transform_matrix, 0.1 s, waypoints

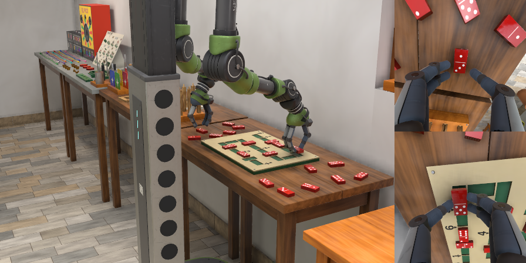R 402 -102 845, 0 0 -100, -99 -11 0, 23, tips 0 -20 145, 12 19 146, -12 19 146. L 198 372 841, 0 0 -100, -97 -24 0, 36, tips 0 27 146, 12 -27 147, -12 -26 147. Base. Camera -585 -1649 1452, 34 90 -29, 93 -36 -2
right matrix: 0.109 -0.994 0.000 0.402 -0.994 -0.109 -0.003 -0.102 0.003 0.001 -1.000 0.845; gripper: 0.023; thumb: 0.000 -0.020 0.145; index: 0.012 0.019 0.146; middle: -0.012 0.019 0.146
left matrix: 0.242 -0.970 0.002 0.198 -0.970 -0.242 -0.003 0.372 0.003 -0.001 -1.000 0.841; gripper: 0.036; thumb: 0.000 0.027 0.146; index: 0.012 -0.027 0.147; middle: -0.012 -0.026 0.147
base: 0.000 0.000 0.000

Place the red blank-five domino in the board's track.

right matrix: 0.108 -0.994 -0.002 0.401 -0.994 -0.108 -0.006 -0.103 0.005 0.003 -1.000 0.832; gripper: 0.008; thumb: 0.000 -0.012 0.142; index: 0.012 0.013 0.144; middle: -0.012 0.013 0.144
left matrix: 0.245 -0.969 0.004 0.199 -0.969 -0.245 -0.001 0.373 0.001 -0.003 -1.000 0.818; middle: -0.012 -0.027 0.147
base: 0.001 0.000 0.000
